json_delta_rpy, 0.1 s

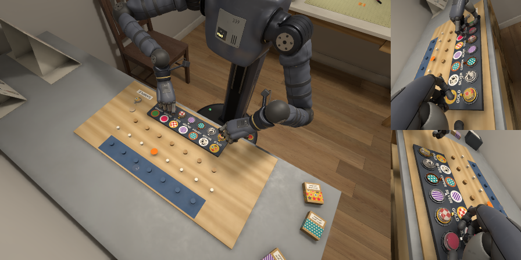R 417 -50 850, 0 0 -100, 60 80 0, 23, tips 17 20 106, 17 74 107, 6 43 74, -10 41 64, -22 40 58. L 375 252 887, 0 -1 -100, -61 79 -1, 24, tips 16 -20 106, 16 -74 107, 6 -44 74, -10 -40 66, -22 -39 59. Base. Camera 785 420 1582, -41 -36 -84, -67 74 1

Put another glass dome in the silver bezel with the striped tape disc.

{"right": {"position": {"x": 8.3, "y": -9.7, "z": 3.4}, "rotation": {"roll": 0.0, "pitch": 0.0, "yaw": 0.5}, "little": {"little_x": 0.0, "little_y": -0.3, "little_z": 1.1}}}
